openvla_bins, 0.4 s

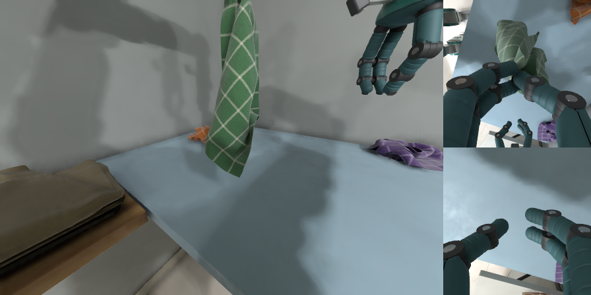R 277 -108 253, 1 93 37, 19 -37 91, 18, tips 0 -18 145, 12 17 147, -12 17 147. L 20 -268 248, 0 93 37, 23 -36 90, 0, tips 0 5 144, 12 -8 147, -12 -5 145. Base. Head 10 22. Camera 173, 0 -93 -38

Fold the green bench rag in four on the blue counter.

128 128 128 128 128 128 36 128 128 128 128 128 128 128 128 128 128 128 128 128 128 128 0 128 128 128 128 128 128 128 128 128 128 128 128 128 128
